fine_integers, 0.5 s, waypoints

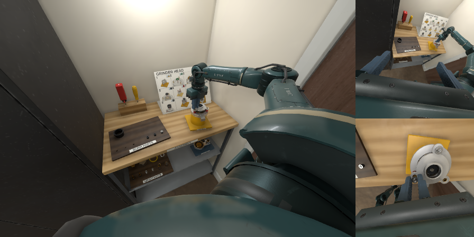R 477 -486 157, 0 0 -100, -11 -99 0, 15. L 295 182 587, 54 -59 -60, -60 -77 21, 110. Base. Head -38 42. Camera 95 -52 573, 58 -46 -67, -62 -78 0
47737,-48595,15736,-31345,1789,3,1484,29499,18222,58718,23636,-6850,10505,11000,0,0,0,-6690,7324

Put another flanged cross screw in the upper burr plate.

47731,-48587,14544,-31348,1785,1,985,29502,18225,58715,23636,-6848,10503,11000,23,17,6,-6686,7323
